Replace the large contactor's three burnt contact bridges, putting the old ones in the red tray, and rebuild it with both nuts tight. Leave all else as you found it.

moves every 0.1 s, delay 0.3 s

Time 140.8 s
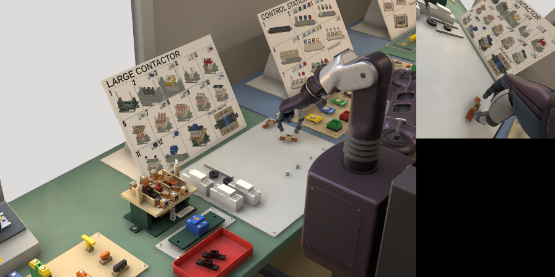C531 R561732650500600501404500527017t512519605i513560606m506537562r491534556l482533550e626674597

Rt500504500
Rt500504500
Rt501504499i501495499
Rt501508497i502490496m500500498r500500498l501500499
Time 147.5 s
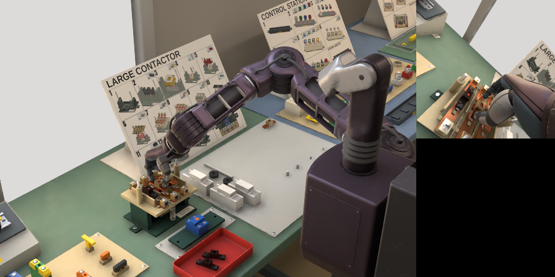C531 R471716566500600500427499569019t513517605i513561606m505537557r492534552l482533546e545651582

R499481497m500500502l500500501
R495485492
R490491486m500501501
R487498483500499499500
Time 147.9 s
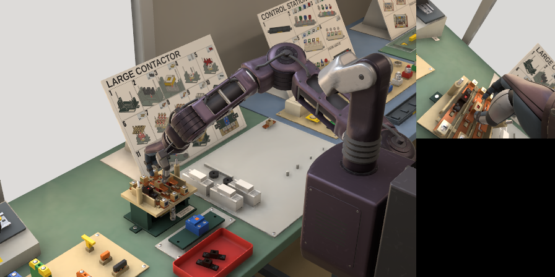C531 R471711566500600500427499569018t513518605i513560606m505536562r492534555l482533549e546648581

R488502485
R492502490
hold
R500499498
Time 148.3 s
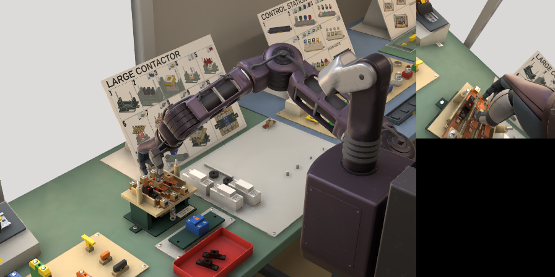C531 R467709561501600500427500568018t513518605i513560606m505537562r492534555l482533550e542648576

hold
hold
R500507499500499501500
R500514498t500505500i500493500
R501518499
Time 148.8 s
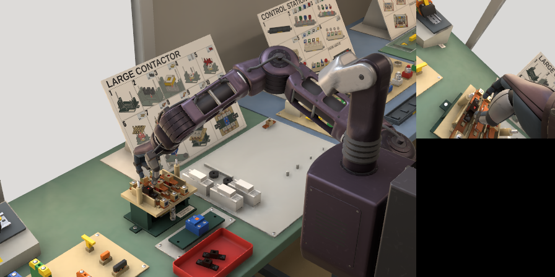C531 R466709560501600500427500568018t513518605i513560606m505537562r492534555l482533550e541648576

R501516499t500505500i500493500e497506500
R501510499t500505500i500494500
hold
Rt500505500i500497499
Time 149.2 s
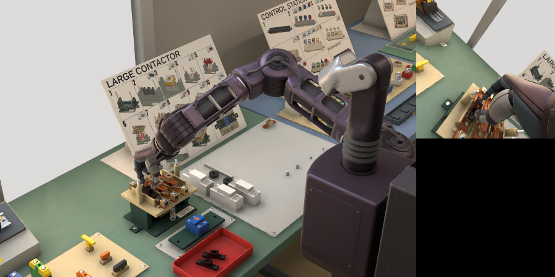C531 R466714560500600500426500567011t513522605i513555606m505537562r492534555l482533550e540651576

Rt500504498i501492497m500500499
R500500499t500509497i502487496m500500497r500500498l500500498
Rt500510497i502486496
Rt501512496i503486495m500500497r500500497l501500498
Rt501513496i502486495m500500497l501500498
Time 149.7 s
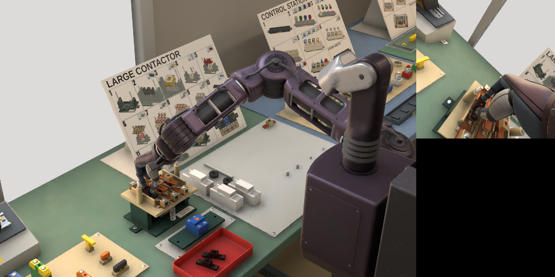C531 R466716560500600500426500567007t513525605i513552606m505537562r492534555l482533550e540651576

Rr500500498
Ri502486495m500500497r500500498l500500498
Rr500500498l500500498
hold
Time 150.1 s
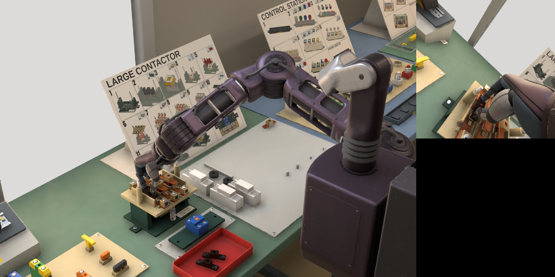C531 R466716560500600500426500567006t513525604i513551606m505537558r492534552l483533547e540651576

R501498498m500500498r500500498l500500498
R501493498
R501486498
R501477498m500501498r499501499l500501499
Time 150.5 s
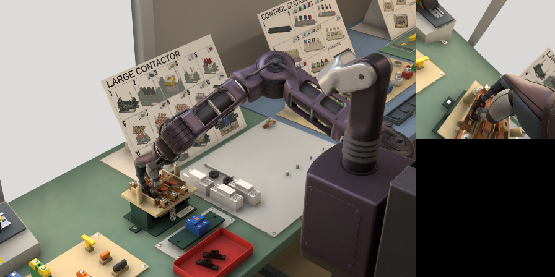C531 R466716560500600500426500567006t513525604i513551606m505537556r492534550l482533545e540651576

R502470497500499500500
R505466492500498500500
R508467486500496500500e509479496
R515481476500493500500t502513496r500501499l500501500e508483497
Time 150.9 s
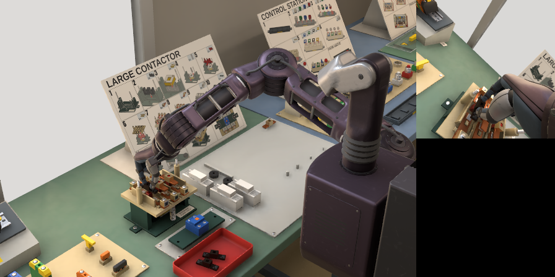C531 R466710559500600500426500567007t513525604i513551606m505538554r492534548l482534543e541647576

R520499467500490500500e506490499
R527518457500487499500e500499500
R531529451500484499500e495504497
R533534446500483500500e489508494
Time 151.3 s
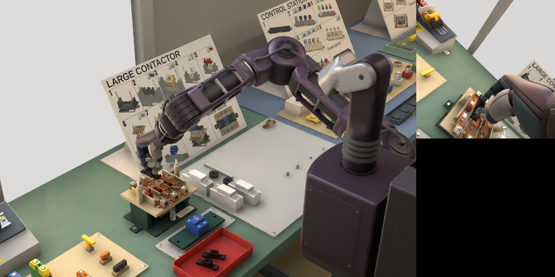C531 R470700552499600500421500562007t513525604i513551606m505538553r491535547l482535543e545641575

R533535446500483500500e484511490
R534536446500484500500e480514486
R533537449499484499500e477521483
R527539457499487499500e476539489
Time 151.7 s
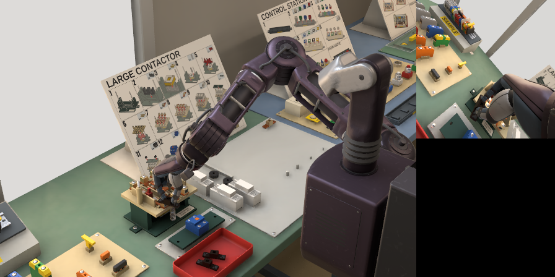C531 R482711533499600500410499543007t513525604i513551606m505538553r491535547l482535543e541644573

R519539469500490500500e479555497
R510534482500494500500e487555504
R504524493e495540506
R501512498e499522504
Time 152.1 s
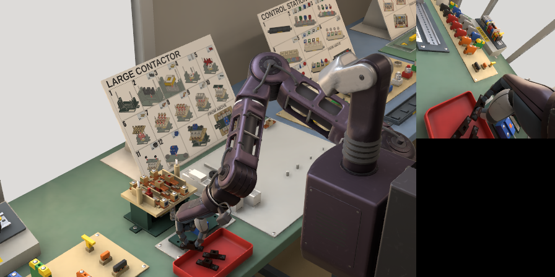C531 R494727514500600500403500525007t513525604i513551606m505538553r491535547l482535543e531658569

Rt501510497i501489496r500501500
Rt500503499i500496499r500501500
R500499500t500499500i500501500r500499500
R500499500t500497500i500503500r500499500e501503502
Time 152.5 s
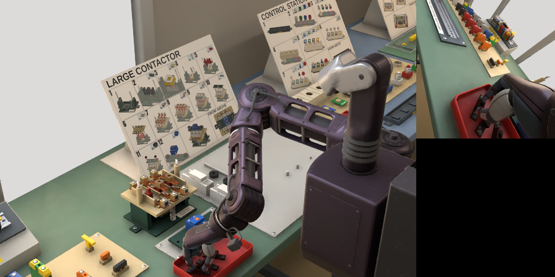C531 R496735511500600500402500521007t513525604i513551606m505538553r491535547l482535543e530669570

Rt500496500i500505500
Rt500492500i500510499m500498503r500500501l500499501
Rt500496500i500507500m500499503r500499505l500498505
Rt500499500m500500505l500499504
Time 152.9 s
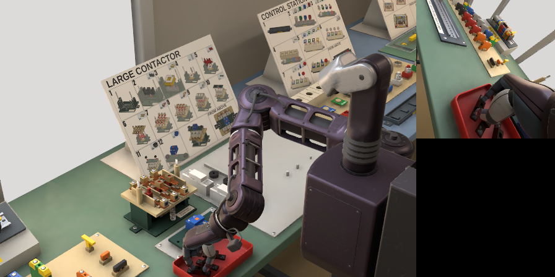C531 R495735511500600500402500521011t513522604i513553606m505538553r492535547l482535543e530670570

R500499499m500500505
R500493500m500500505r500500502l500500501
R501484501500501500500m500500504r500500502l500500501e502486500
R504476511500504500500m500500502e508467504
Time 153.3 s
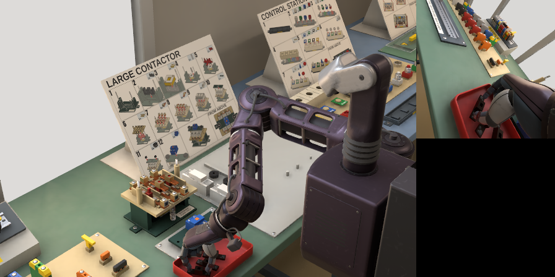C531 R496735511500600500402500521019t513518604i513561606m505537556r492534551l482533547e530670570

R508471523500509500500m500500501r500500502l501500501e516448506
R513473542500516500500m500500501l501500501e528438510
R518480557500522500500e537438511
R521488566500525500500r500500501l500500501e541452515
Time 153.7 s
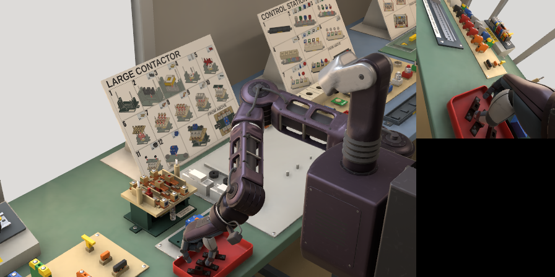C531 R496728514500600500403500524018t513519604i513561606m505537562r492534554l481534548e533658572

R522494569500526499500e541470519
R522499569500526499500e540481521
R521501569501526500500e540491523
R521502569501526500500l500499501e541499525
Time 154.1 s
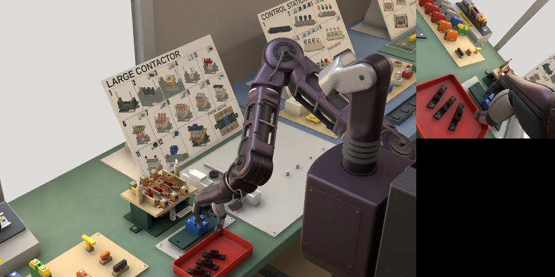C531 R503721533499600500412500548018t513519604i513561606m505537562r492534555l482533549e545641576

R522502569501526499500e541504525
R522502569501526499500e541508524
R521502569501526499500e542513523
R521503569501526499500e538514518
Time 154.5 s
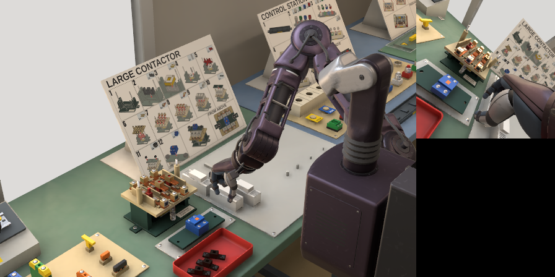C531 R513721565499600499438500579018t513519604i513561606m505537562r492534556l482533550e566637588

R522503570501526499500e534512514
R521502568501526500500e528510510
R521501568501526500500e522511508
R521501569501526500500e516512507
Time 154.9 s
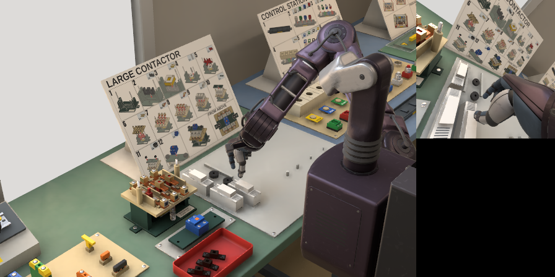C531 R522722593500600499470501595018t513519604i513561606m505537562r492534556l482532550e582642595

R522502570501526499500e509512506
R522502570501526499500e503514506
R521502569501526499500e500523508
R521502569501526500500e493525508
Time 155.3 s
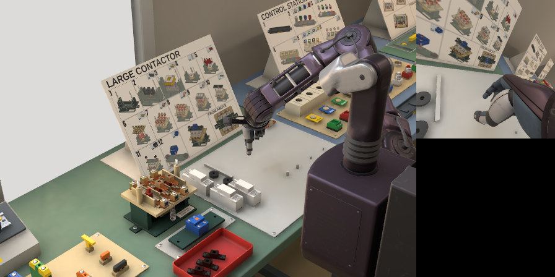C531 R530723617499600499501501600018t513519604i513561606m505537562r492534556l482532550e589645597

R522504569501526499500
R520504564501524499500
R517505556501521499500
R513506545502517500500
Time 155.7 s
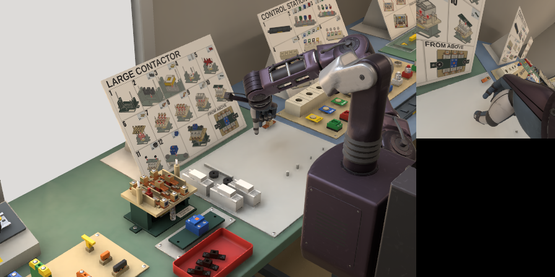C531 R540724648499600499541501591018t513519604i513561606m505537562r492534556l482532550e587655601

R508508532502512500500
R505509519501508500500
R502506507
R501502501
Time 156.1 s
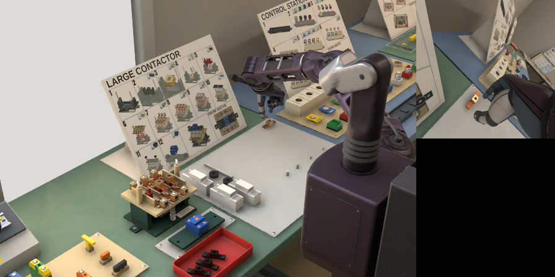C531 R547726670499600499564501577018t513519604i513561606m505537562r492534556l482532550e575667601

hold
hold
hold
R500503497
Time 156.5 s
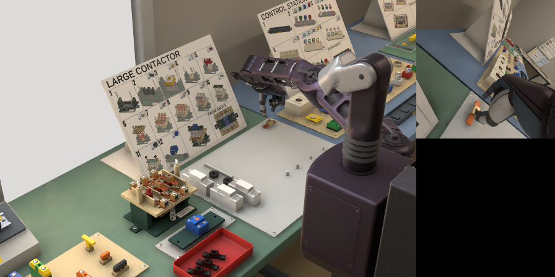C531 R548728673499600500568501573018t513519604i513561606m505537562r492534556l482532550e571671600

R501507495501500499500
R502511495
R502513496t500506500i500494500
R501513497t500510500
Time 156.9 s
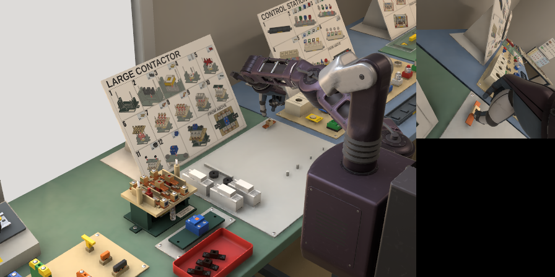C531 R548729673500600500568500574018t513519604i513561606m505537562r492534556l482532550e572671600

R500510498t500504500i500493500
R500505498t500504500i500493500
Rt500502499i500495499
Rt500508498i501491497m500500498r500500498l501501498
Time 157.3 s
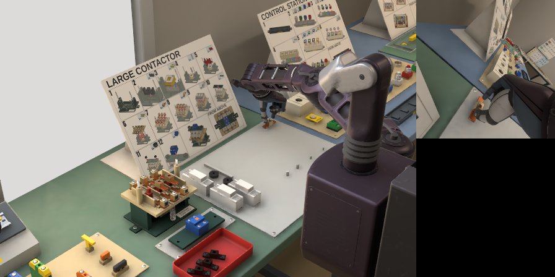C531 R549734672500600501568499573011t513523604i513557606m505537562r492534556l482532550e572673601

Rt501513496i502488495m500500497
Rt501514496i502488496r500500497
Rt501514496i502488496m500500497l500500498
Rr500500498
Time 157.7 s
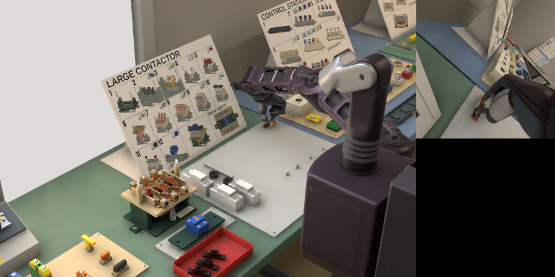C531 R548735672500600501568499574007t513525604i513552605m505537561r492534555l482533549e572674601

Rm500500497r500500498l500500498
Rr500500498l501500498
hold
Rm500500498r500500498l500500498
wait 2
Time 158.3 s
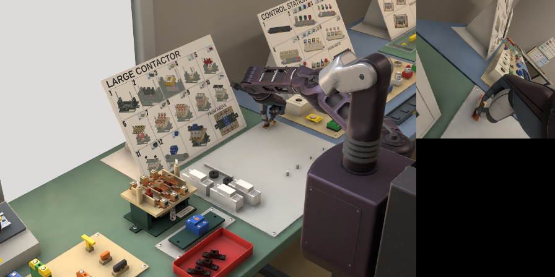C531 R548735672500600501568499574006t513526604i513552605m506537556r492534550l483533545e572674601

R500498498m500500498r500501498l500501499
hold
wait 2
R500489499
R500477498m500501499r499501499l500501499
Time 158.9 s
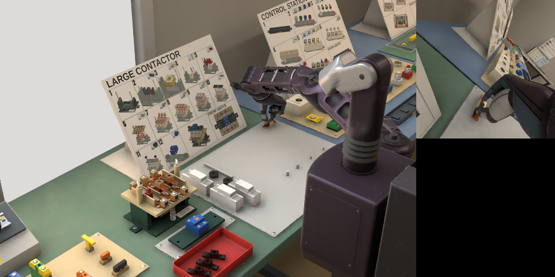C531 R548735672500600501568499574006t513526604i513552605m506537554r492534548l482534544e572674601

R500459497
R499446495500499500500
R496436492500498500500
R492432488500496500500e503457492
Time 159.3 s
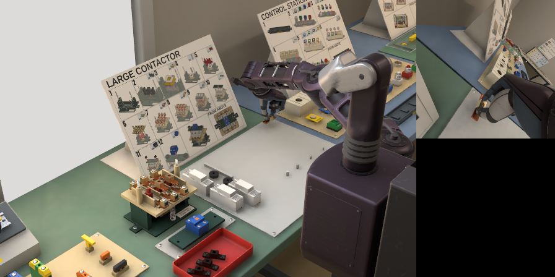C531 R548730672500600500568499573006t513526604i513552605m506538553r492535547l482535543e573671601

R487436482500493500500e500451487
R482443474500490500500e503452485
R477462466500487499500e508461486
R472477459500485499500e510469487
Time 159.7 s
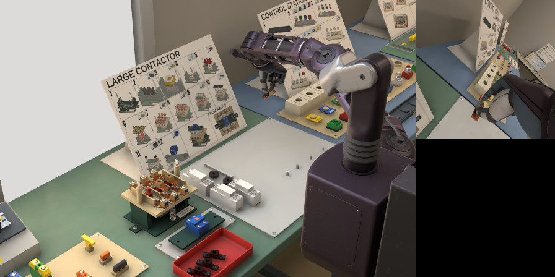C531 R545702668500600501563499577006t513526604i513552605m506538553r491535547l482535543e576652598

R466486451499481500500e509474488
R461487445499479500500e506477488
R459487441499477500500e502479488
R459488441500477500500e497482487
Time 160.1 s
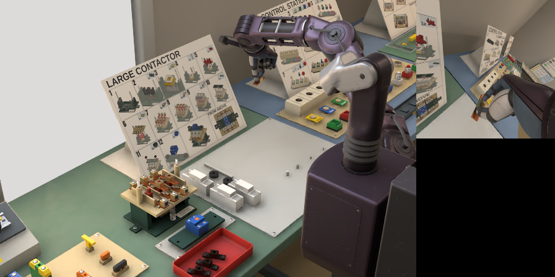C531 R534690653501600501546499589006t513526604i513552605m506538553r491535547l482535543e579638592

R458488441500477500500e493484486
R458488442499477500500e489486486
R458488442499477500500e486487486
R458488442499477500500e484489486
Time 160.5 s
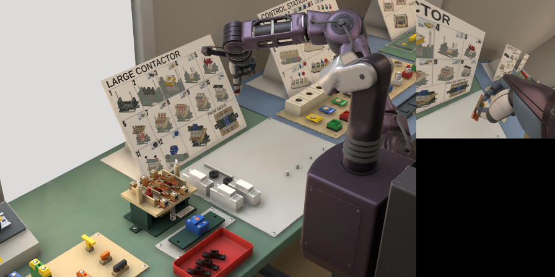C531 R518686630501600501516499599006t513526604i513552605m506538553r491535547l482535543e578630587

R459488441499477500500e481491485
R458488441499477500500t502514495r500501500e479493484
R459489441499477500500e477494482
R458488442499477501500e476495481
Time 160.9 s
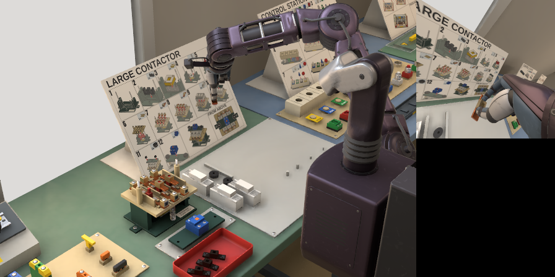C531 R501681607501600501485499599006t513526604i513552605m506538553r491535547l482535543e572625581

R459488443500477501500
R460489444500478500500
R464491448500480500500
R468496454499482500500e477503483
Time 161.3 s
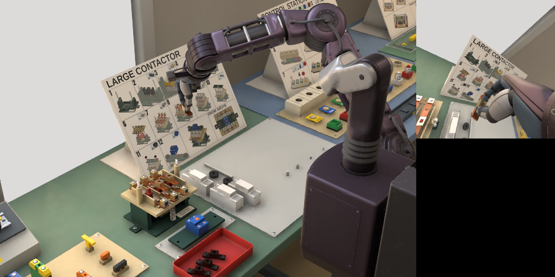C531 R484676584501600501454500589006t513527604i513552605m506538553r491536547l482535543e562623573

R474511462499485501500
R479528470500489501500
R485549479500492500500
R490561486500494500500e480528508
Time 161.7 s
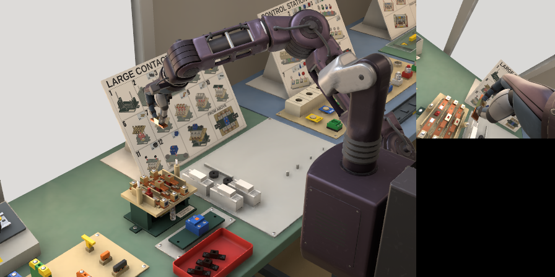C531 R470676566501600500433500574006t513527604i513552605m506538553r491536547l482535543e552624567

R495565491e482533513
R498560495499498501500e484537515
R499546497e488530511
R500531499e493520507
